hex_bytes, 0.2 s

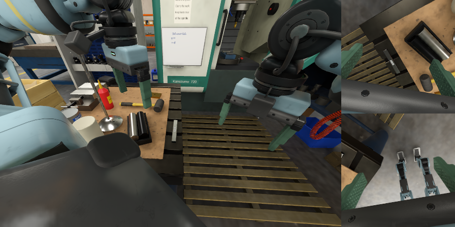R 191 218 199, 0 100 0, 73 0 -69, 110. L -102 157 279, 0 100 0, -73 0 69, 110. Camera 1372, 0 63 78, 100 0 0

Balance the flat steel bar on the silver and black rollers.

800800800800800800000800800800800800800000
